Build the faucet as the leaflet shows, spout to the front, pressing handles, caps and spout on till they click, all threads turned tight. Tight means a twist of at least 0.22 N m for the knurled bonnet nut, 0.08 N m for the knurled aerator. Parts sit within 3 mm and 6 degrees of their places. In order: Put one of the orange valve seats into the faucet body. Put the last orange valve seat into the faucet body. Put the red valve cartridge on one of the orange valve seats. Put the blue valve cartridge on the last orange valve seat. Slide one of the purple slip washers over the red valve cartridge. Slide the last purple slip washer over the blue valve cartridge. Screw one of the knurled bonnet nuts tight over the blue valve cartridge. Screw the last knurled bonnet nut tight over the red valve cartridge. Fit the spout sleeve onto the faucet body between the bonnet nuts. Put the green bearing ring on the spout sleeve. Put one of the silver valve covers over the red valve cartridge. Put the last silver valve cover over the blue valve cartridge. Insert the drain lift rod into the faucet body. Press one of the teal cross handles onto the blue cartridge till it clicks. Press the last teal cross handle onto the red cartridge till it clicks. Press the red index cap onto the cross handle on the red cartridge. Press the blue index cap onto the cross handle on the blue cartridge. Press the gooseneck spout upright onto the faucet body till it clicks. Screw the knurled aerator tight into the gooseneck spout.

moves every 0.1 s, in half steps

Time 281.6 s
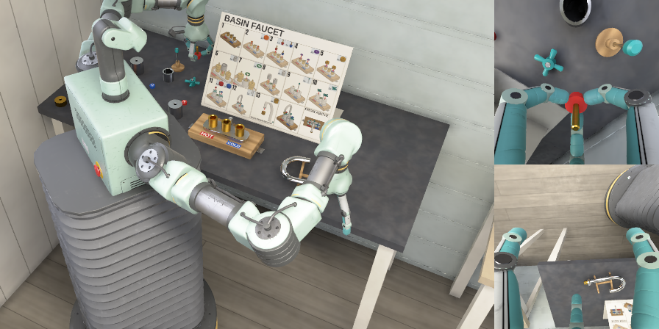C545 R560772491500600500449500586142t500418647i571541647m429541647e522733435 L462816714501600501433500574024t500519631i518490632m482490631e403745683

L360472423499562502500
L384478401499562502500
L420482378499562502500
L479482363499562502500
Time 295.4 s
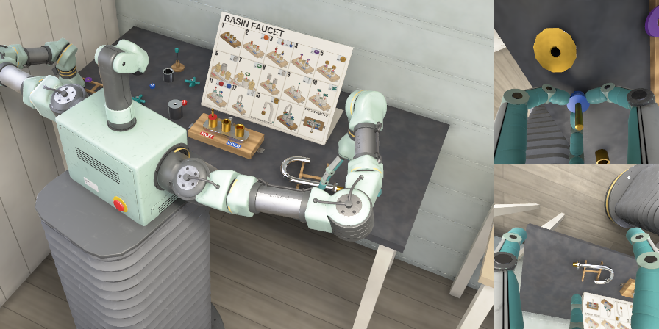C545 R578772517500600500420500561142t500418647i571541647m429541647e564733452 L360837659500600500527500596024t500522632i516491632m483491632e320753606

hold
L499468498
L507442496
L546436487
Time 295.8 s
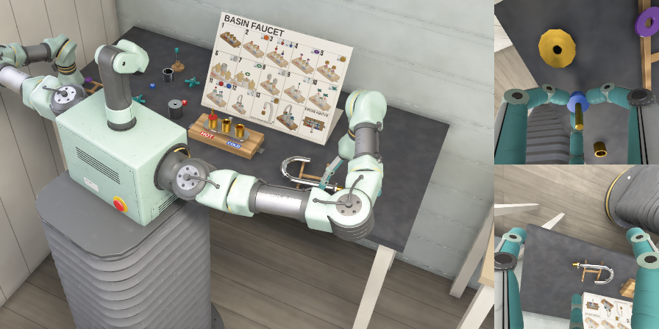C545 R578772518500600500420500561142t500418647i571541647m429541647e564733452 L360832659500600500527500596024t500522632i516491632m483491632e320753605

L590450472
L629462463
L648468459
L654468458
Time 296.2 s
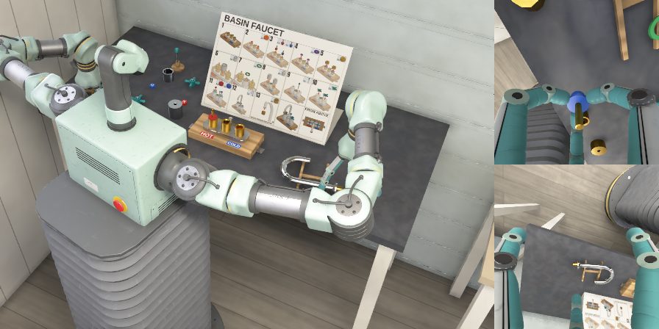C545 R579772517500600500420500561142t500418647i571541647m429541647e564733452 L382825653500600500527500596024t500522632i516491632m483491632e325750611

L655468455
L652468454
L652466454499498498500
L653468456
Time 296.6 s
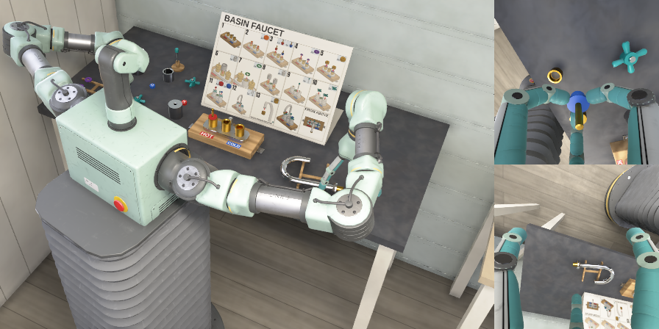C545 R579772517500600500420500561142t500418647i571541647m429541647e564733451 L408820646499600500526500596024t500522632i516491632m483491632e340745625

L653468456e631470576
L653468456e643470569
L653468456e644472559
L653466456e654478548
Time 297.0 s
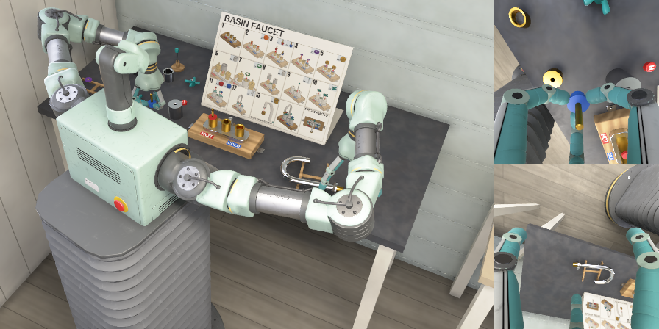C545 R579772517500600500420500561142t500418647i571541647m429541647e564733451 L435815639499600500526500597024t500522632i516491632m483491632e363740638

L653468456e654478536
L651468457e659482524
L651468457
L651466457
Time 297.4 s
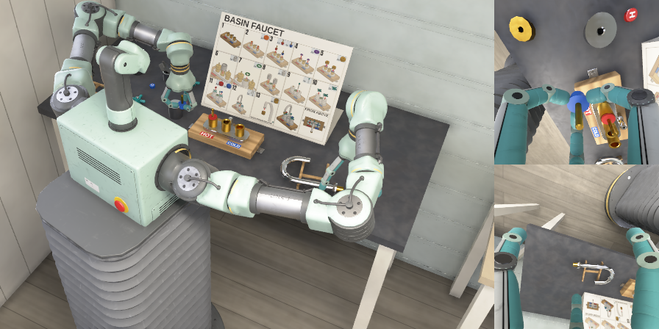C545 R579772517500600500420500561142t500418647i571541647m429541647e564733451 L461810631499600500526500597024t500522632i516491632m483491632e390737643

L651468457
L651468457
L651470457
L651480457
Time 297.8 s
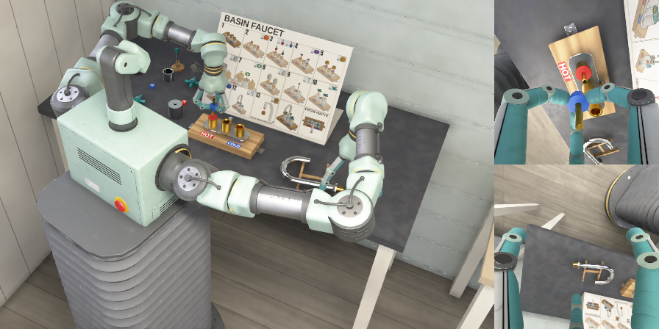C545 R579772517500600500420500561142t500418647i571541647m429541647e564733451 L488805624499600500526500597024t500522632i516491632m483491632e417734640

L642496457499498498500
L609520468
L567538479
L527534491501500497500
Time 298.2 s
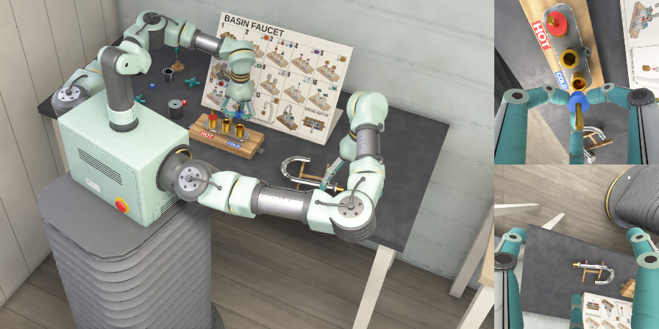C545 R579773517500600500420500561142t500418647i571541647m429541647e564733451 L506809619499600499525501597024t500522632i516491632m483491632e437737632

hold
hold
hold
L497498499
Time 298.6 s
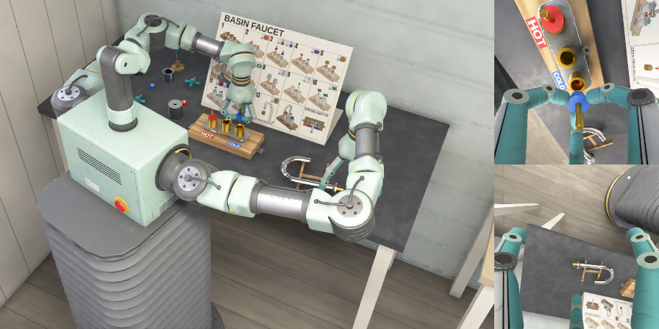C545 R579772517500600500420500560142t500418647i571541647m429541647e564733451 L506810619500600500525500597024t500522632i516491632m483491632e438739632

hold
hold
hold
L494498501
hold
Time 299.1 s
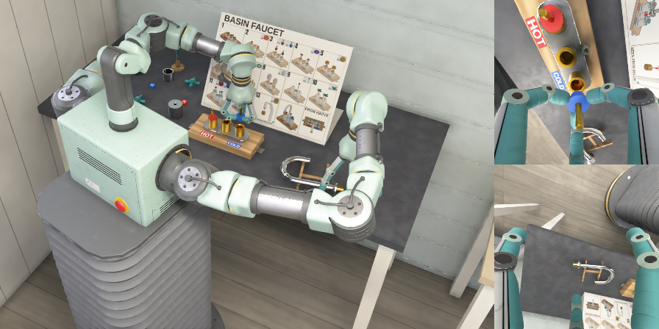C545 R579772517500600500420500561142t500418647i571541647m429541647e564733451 L506810619500600500525500597024t500522632i516491632m483491632e438739632

hold
hold
hold
L496508498
L496522498
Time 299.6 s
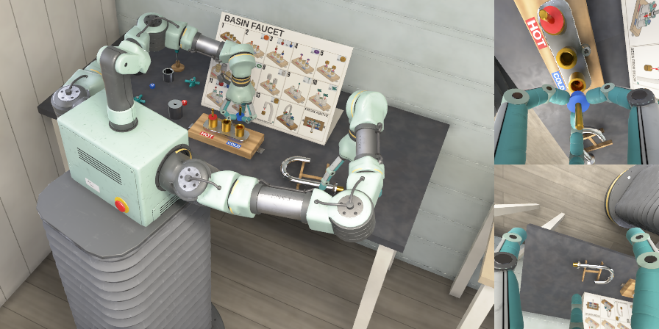C545 R579772517500600500420500561142t500418647i571541647m429541647e564733451 L506811619500600500525500597024t500522632i516491632m483491632e437739632

L496534498
L496538498
L497534499
L497526499
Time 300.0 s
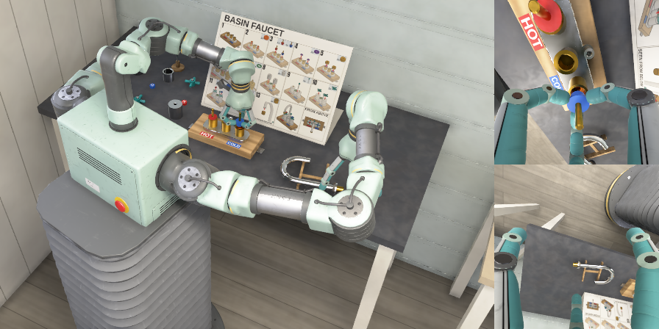C545 R579772517500600500420500561142t500418647i571541647m429541647e564733451 L506817619500600500525500597024t500522632i516491632m483491632e438743632

hold
hold
hold
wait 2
L496504500
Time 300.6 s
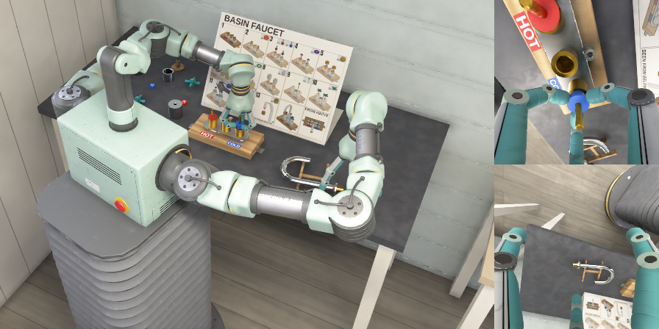C545 R579772517500600500420500561142t500418647i571541647m429541647e564733451 L506819619500600500525500597024t500522632i516491632m483491632e438745632

L496508500t500497498i496502498m505503497
Lt500499499i499501499m502501499
L497502499t500501500i501500500m499500500
Lt500502500i502499500m498499500
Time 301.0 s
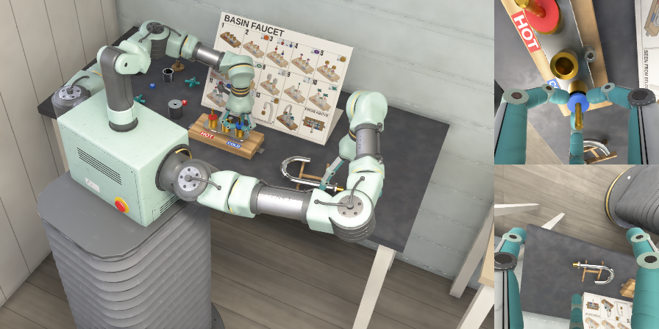C545 R579772517500600500420500561142t500418647i571541647m429541647e564733451 L506820619500600500525500597026t500523632i517491632m483490632e438746632

Lt500503500i503498500m497498500
Lt500504500i503498500m496498500
Li504497500m496497500
Lt500501500
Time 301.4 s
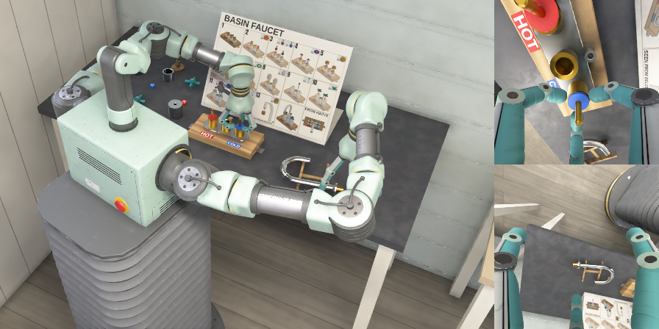C545 R579772517500600500420500561142t500418647i571541647m429541647e564733451 L506821619500600500525500597034t500527632i521488632m479488632e438746632

hold
Lt500500501
Lt500500501i501499501
Lm499500501
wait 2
L497458499t500501500i501500500m499499500
L494420501
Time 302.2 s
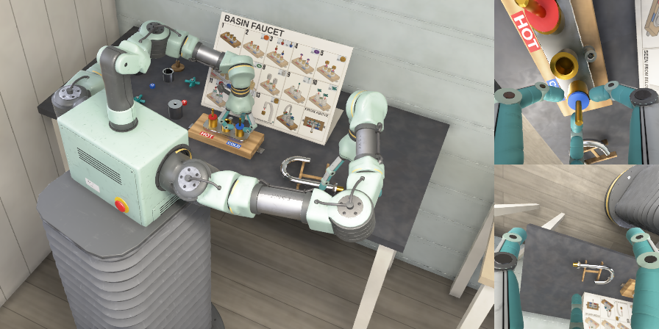C545 R579772517500600500420500561142t500418647i571541647m429541647e564733451 L506820619500600500525500597038t500527633i523486633m476487633e438745632

L476390510500506500500
L447392520501514502500
L406422537501522502500
L376460553500528500500
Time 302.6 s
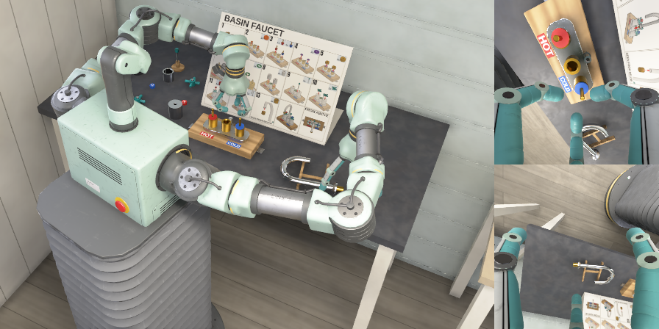C545 R579772517500600500420500561142t500418647i571541647m429541647e564733451 L499802622500600500532500595040t500528633i524486633m476486633e430733635

L356496562500532500500
L349514564500534500500
L351520563500534500500
L350522561498534501500
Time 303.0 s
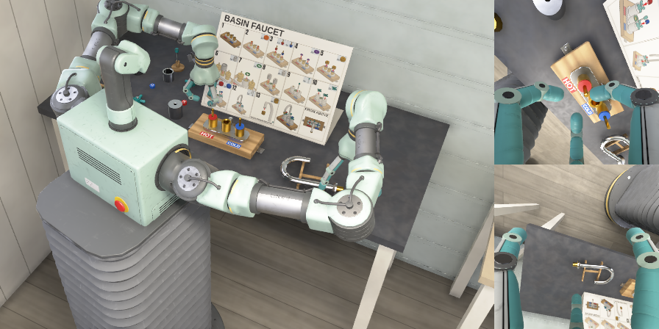C545 R579772517500600500420500560142t500418647i571541647m429541647e564733451 L474803633500600500549500587040t500528633i524486633m476486633e405732641

L351522563500534500500
L351522563501534502500
L349522564501534502500
L348522562501534502500
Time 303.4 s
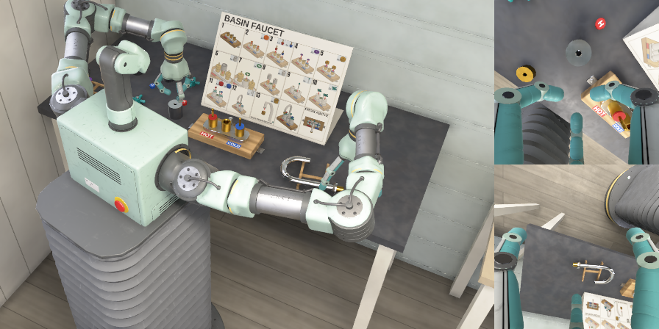C545 R579772517500600500420500561142t500418647i571541647m429541647e564733451 L449807644500600500566500575040t500528633i524486633m476486633e380734641

L348524562500534500500
L351522563500534500500e381516464
L351524563500534500500e392514459
L351522563501536502500
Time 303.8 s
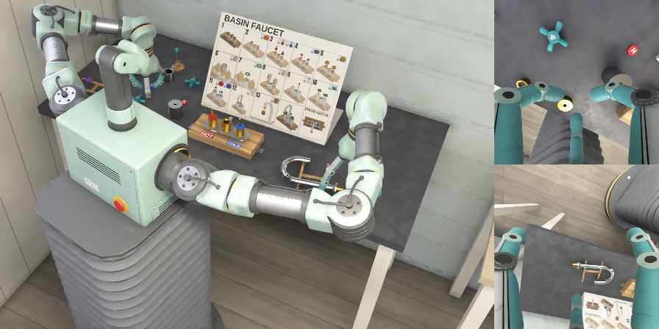C545 R579772517500600500420500561142t500418647i571541647m429541647e564733451 L424811655501600500579500561040t500528633i524486633m476486633e357737635

L351522563501536502500
L351522563501536502500
L351522563501534502500
L351522563500534500500
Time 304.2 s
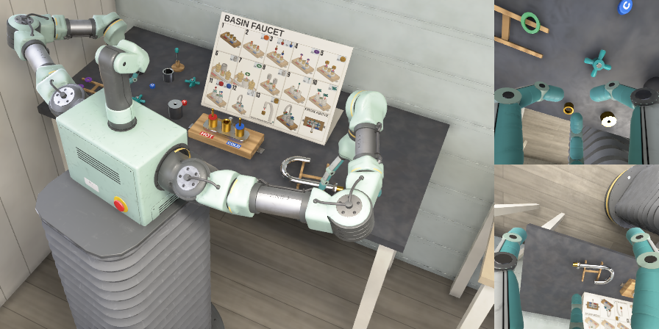C545 R579772517500600500420500561142t500418647i571541647m429541647e564733451 L399816666500600500590500543040t500528633i524486633m476486633e342741627

L350522561500534500500
L350522561501534502500
L352522560501536502500
L356522560501534502500
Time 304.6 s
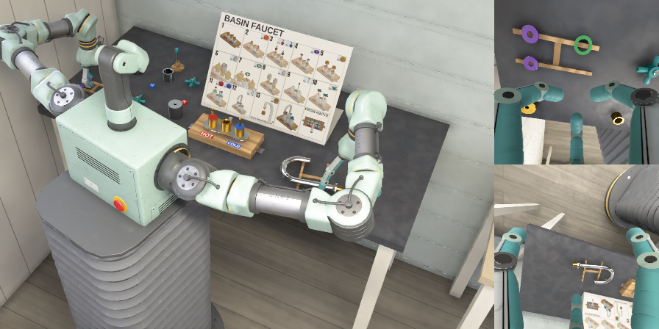C545 R578772517500600500420500561142t500418647i571541647m429541647e564733451 L373820677500600499597500524040t500528633i524486633m476486633e334745620

L379516551501530502500
L409512538503522501500
L448504522503514501500
hold
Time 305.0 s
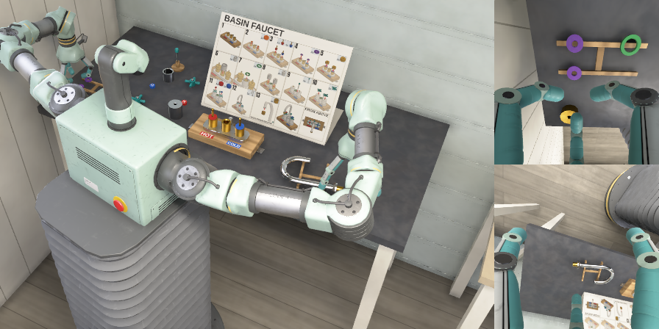C545 R578772518500600500420500561142t500418647i571541647m429541647e564733451 L356823685500600500599500510040t500528633i524486633m476486633e333747620

hold
hold
hold
hold
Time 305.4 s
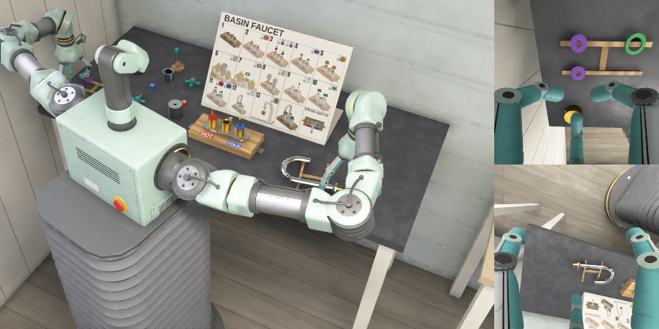C545 R578772517500600500420500561142t500418647i571541647m429541647e564733451 L355823685500600500600500509040t500528633i524486633m476486633e333747620

hold
L502496496
hold
hold
hold
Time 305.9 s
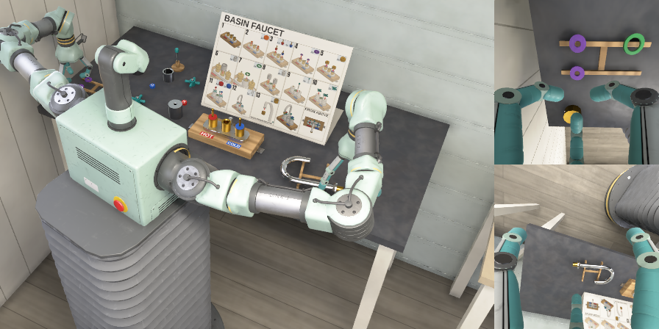C545 R578772517500600500420500561142t500418647i571541647m429541647e564733451 L355823685500600500600500509040t500528633i524486633m476486633e333747620

L507512508
L512528521500502500500
L514546524
L512554521t500499500i499500500m501500500
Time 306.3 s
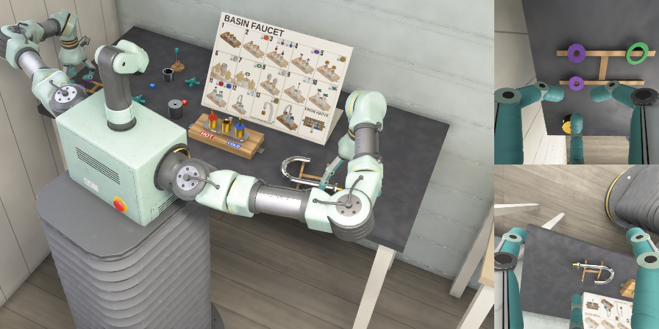C545 R578772517500600500420500561142t500418647i571541647m429541647e564733451 L357828688500600500600500508040t500528633i524486633m476486633e337747623

L506556510t500497499i496502498m504502498
L502552503t500499500i499500500m501500500
L499540498t500498499i497502499m503502499
L501526497t500500501i501500501m500500501
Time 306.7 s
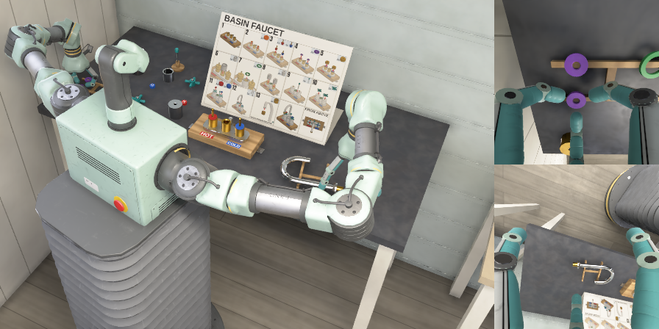C545 R578772517500600500420500561142t500418647i571541647m429541647e564733451 L358837689500600500600500508035t500526632i521488632m478487632e341749626

L501512497
L501504497
Lm499500500
Lt500495500i496502500m504502500
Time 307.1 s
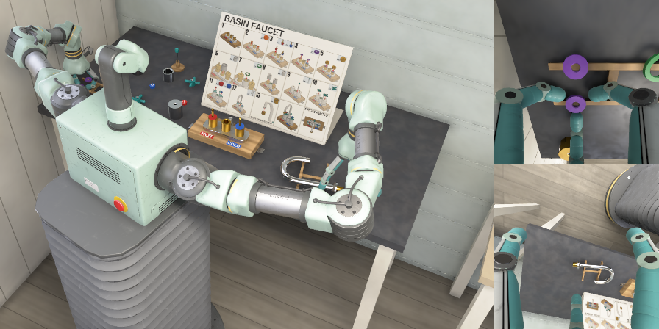C545 R578772517500600500420500561142t500418647i571541647m429541647e564733451 L358839689500600500600500508036t500526633i522487633m478487633e341750627

Li495502500m504503500
Lt500495500i495502500m504503500
Lt500496500i495503500m504503500
Li496503500m505502500
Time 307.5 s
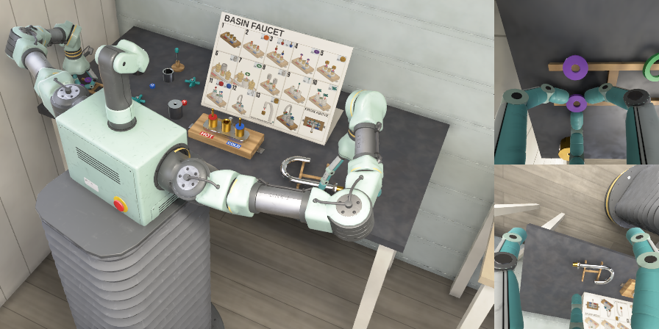C545 R578772517500600500420500561142t500418647i571541647m429541647e564733451 L358839689500600500600500508024t500520633i517490633m483490633e341750627

Lt500496500i499501500m504502500
Lt500500498i497501498m502501498
Lt500498497i494503496m505503496
Lt500497496i492504494m506504495
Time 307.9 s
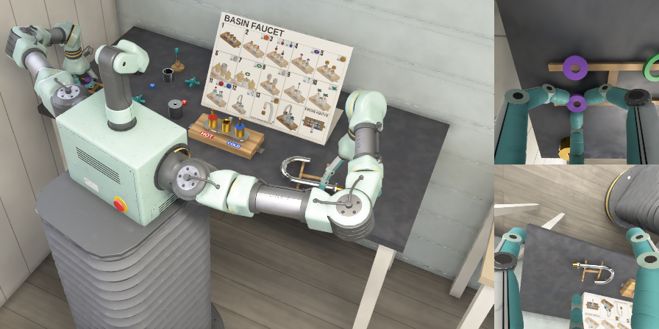C545 R578772517500600500420500561142t500418647i571541647m429541647e564733451 L358839689500600500600500508022t500520632i516491633m484491632e341750627

Li493504496
Lt500497498m505502497
Li494503497
Lt500497499
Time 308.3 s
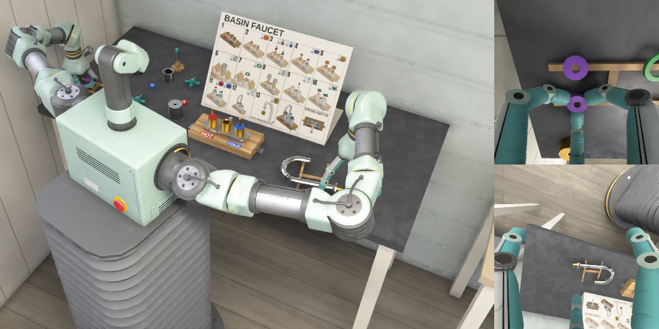C545 R578772517500600500420500561142t500418647i571541647m429541647e564733451 L358839689500600500600500508021t500520632i516491632m484492632e341750627

hold
hold
L499468498
L506442494
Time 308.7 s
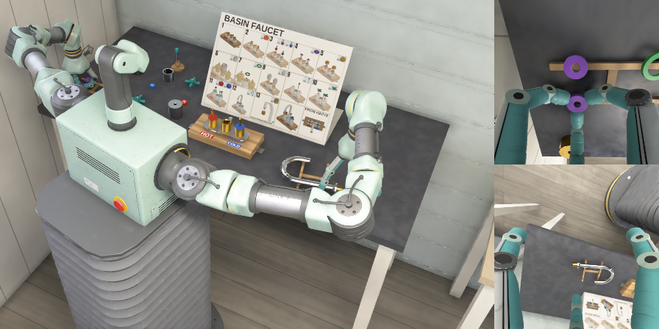C545 R578772518500600500420500561142t500418647i571541647m429541647e564733451 L358836689500600500600500508022t500520632i516491632m484492632e341750626

L542436477
L584448457499498498500
L619462441
L633466435500496500500
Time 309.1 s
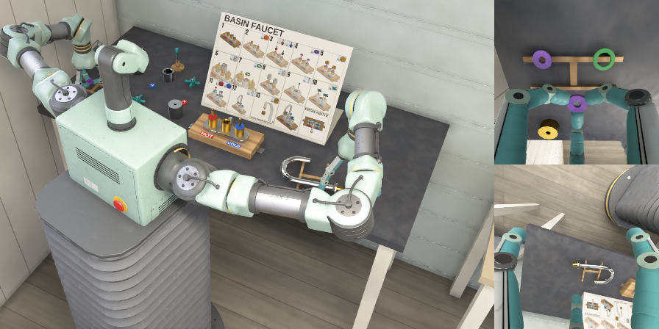C545 R578772517500600500420500561142t500418647i571541647m429541647e564733451 L372828682500600500600500509022t500520632i516491632m484492632e338747624

L641466432500496500500
L641464432500496500500
L640466431500496500500
L640466431497496499500
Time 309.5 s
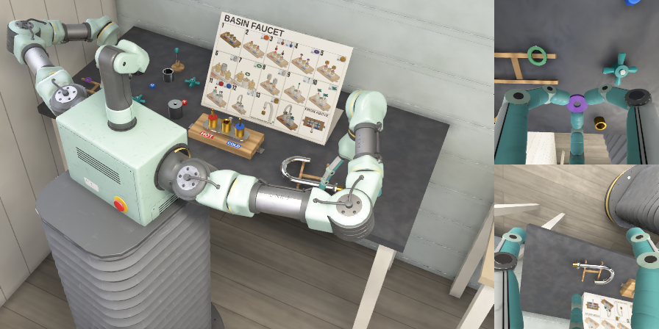C545 R579772517500600500420500561142t500418647i571541647m429541647e564733451 L396823671500600501599500512022t500520632i516491632m484492632e342745627

L640468431497496499500
L640466431499496498500i495504496
L640466431500496500500e588476543
L639466432500496500500e600474543
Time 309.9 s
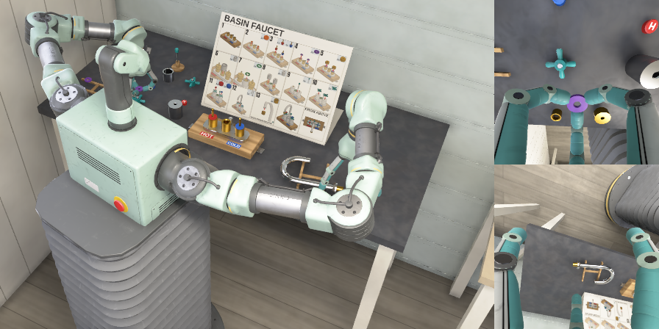C545 R579772517500600500420500561142t500418647i571541647m429541647e564733451 L421817660500600500599500514022t500520632i516492632m484492632e354742634

L639466432500494500500
L640466431
L640468431499496498500
L640468431499496498500
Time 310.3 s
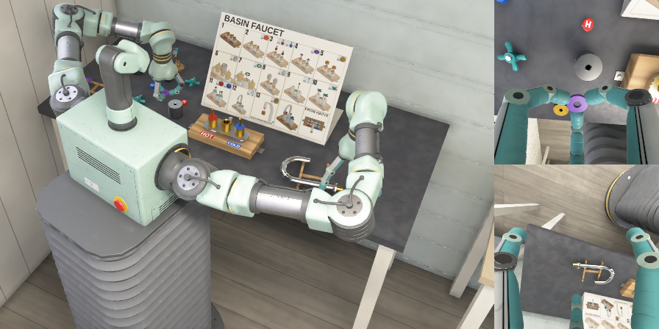C545 R579772517500600500420500561142t500418647i571541647m429541647e564733451 L445812648499600500599501517022t500520632i516492632m484492632e374738641

L639468432499496498500
L639466432499496498500
L639468432499496498500
L635472434499496498500
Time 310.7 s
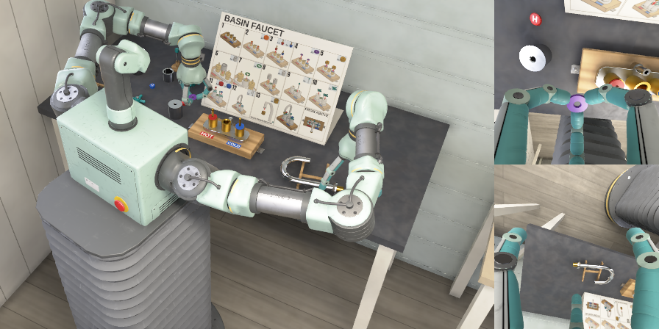C545 R579772517500600500420500561142t500418647i571541647m429541647e564733451 L469807637500600500598500519022t500520632i516492632m484492632e397735643

L612486445
L580498459500498500500
L542504477
L517502490
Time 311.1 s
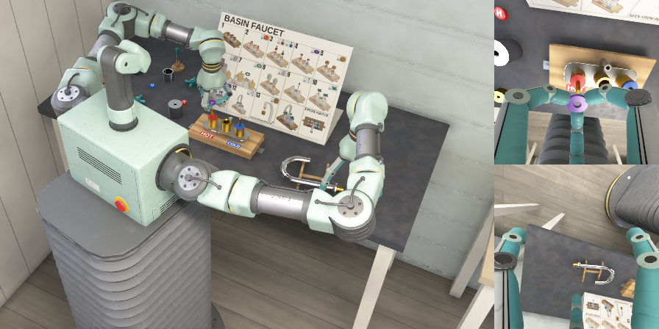C545 R579772517500600500420500561142t500418647i571541647m429541647e564733451 L483806630499600500598501520022t500520632i516492632m484492632e414735641

hold
L497498499501500497500
Li495503497m505503497
hold
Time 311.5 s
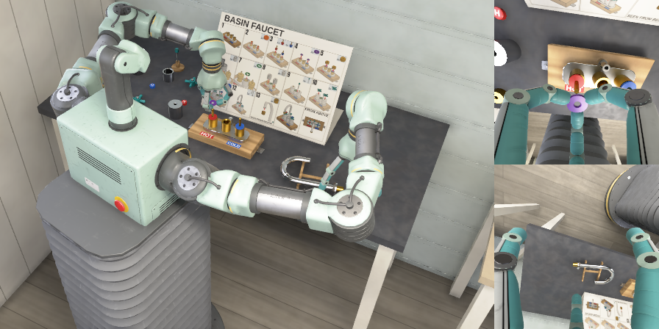C545 R579772517500600500420500560142t500418647i571541647m429541647e564733451 L483807630500600500598500520021t500520632i516492632m484492632e414735641

hold
hold
hold
L494500501
hold
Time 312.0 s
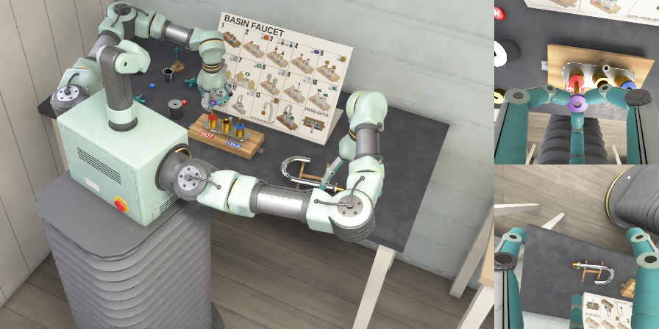C545 R579772517500600500420500561142t500418647i571541647m429541647e564733451 L483807630500600500598500520021t500520632i516492632m484492632e414735641

L494498501
hold
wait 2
L497508499
L497518499
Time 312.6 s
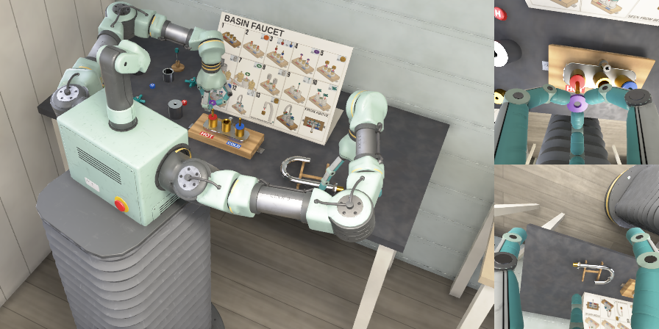C545 R579772517500600500420500561142t500418647i571541647m429541647e564733451 L483807630500600500598500520021t500520632i516492632m484492632e414736641

L497528499
L498530501
L498526501500500500500
L497520499
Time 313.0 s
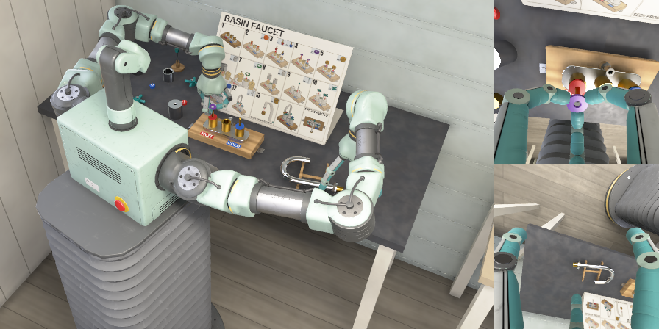C545 R579772517500600500420500561142t500418647i571541647m429541647e564733451 L483812630500600500598500520021t500520632i516492632m484492632e414739641

hold
hold
hold
hold
L497514499
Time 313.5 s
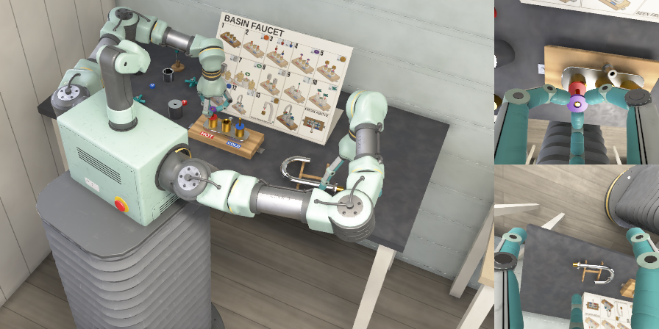C545 R579772517500600500420500561142t500418647i571541647m429541647e564733451 L483814630500600500598500520021t500520632i516492632m484492632e414740641

L497528499
L497534499
L497526499t500497499i496502499m504502498
L497514499t500499499i499501499m501501499
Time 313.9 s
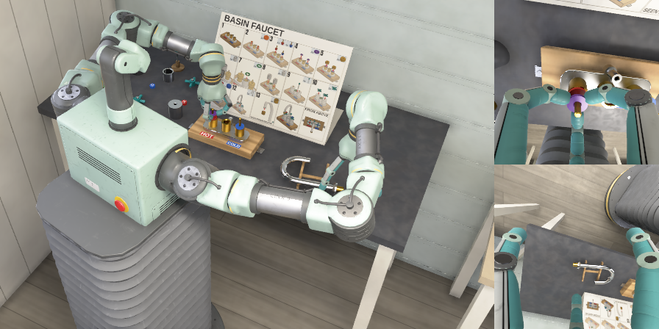C545 R579772517500600500420500561142t500418647i571541647m429541647e564733451 L483819630500600500598500520022t500520632i516492632m484492632e415743641

L497504499500500500500t500501500i501500500m499500500
Lt500502500i502499499m498499500
Lt500503500i503498500m497498500
Lt500505500i503498500m496498500
